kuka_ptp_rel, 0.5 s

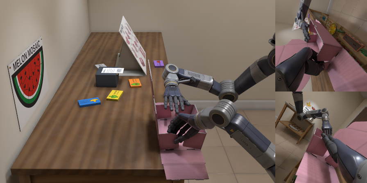R joints 30 47 -31 64 92 -97 -76, 526 -116 798, 0 52 -85, -1 85 52, 26, tips 55 105 73, 27 144 96, 4 148 108, -17 145 97, -40 120 89. L joints 39 45 -51 101 56 -75 -68, 553 111 826, 62 3 -78, -5 100 0, 0, tips 15 -42 123, 20 -55 124, 4 -55 125, -13 -56 122, -28 -54 109. Torso joints 414. Base. Camera 680 1062 1464, 1 -91 -42, -100 -1 -1

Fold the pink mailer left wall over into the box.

R: PTP_REL {A1 -2.68, A2 2.64, A3 -0.09, A4 -7.82, A5 0.15, A6 -0.22, A7 -0.14}
R: GRIP(29.2)
R: SET_thumb({thumb_x 0.3, thumb_y -1.0, thumb_z 0.9})
R: SET_middle({middle_x 0.0, middle_y 2.3, middle_z -1.8})
L: PTP_REL {A1 -0.06, A2 0.04, A3 0.01, A4 -0.11, A5 0.02, A6 0.03, A7 -0.01}
L: SET_thumb({thumb_x 1.4, thumb_y -0.2, thumb_z -0.9})
L: SET_little({little_x -0.2, little_y 0.5, little_z 0.0})
